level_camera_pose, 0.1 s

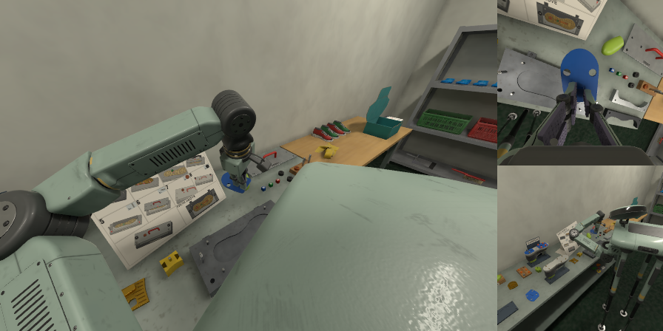R -22 326 401, 3 94 34, 48 -31 82, 11. Base. Head -60 34. Camera 1367, 0 56 83, 100 0 0
R495581350503594534548469582011 B500500500 E500500

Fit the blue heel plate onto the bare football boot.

R486579339500595532527469591000 E501500
